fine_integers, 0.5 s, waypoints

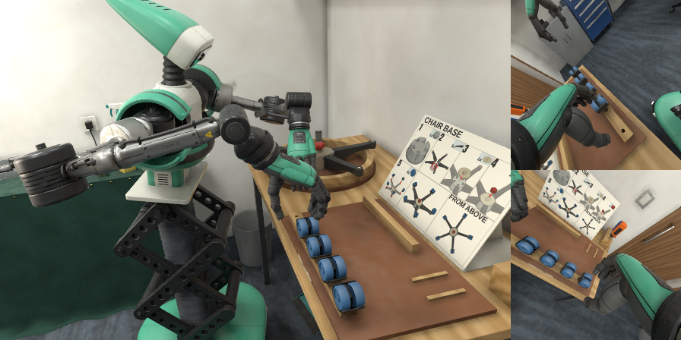R 386 -427 263, -2 0 -100, 97 26 -1, 49, tips 15 15 124, 21 79 125, 4 79 125, -13 80 122, -28 81 109. L 384 -111 177, -4 4 -100, -3 100 4, 76, tips 15 -1 124, 21 -92 125, 4 -92 125, -13 -93 122, -27 -94 107. Base. Camera 395 -1041 637, -12 90 -41, 99 9 -9
38647,-42748,26349,-19020,-24860,154,4913,1517,1454,12433,2065,7850,12543,408,7883,12512,-1266,7956,12193,-2781,8113,10922,38405,-11050,17666,436,-31040,-641,7581,1503,-149,12396,2104,-9227,12544,390,-9233,12512,-1263,-9267,12188,-2742,-9419,10725,0,0,0

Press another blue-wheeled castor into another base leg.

38652,-42742,26341,-19004,-24934,192,4952,1527,1470,12423,2062,7853,12541,411,7887,12508,-1264,7971,12195,-2780,8079,10919,40530,-19297,13466,4206,-30901,-768,7580,1495,-171,12397,2107,-9266,12551,389,-9214,12511,-1264,-9249,12189,-2731,-9448,10777,28,-7,-7
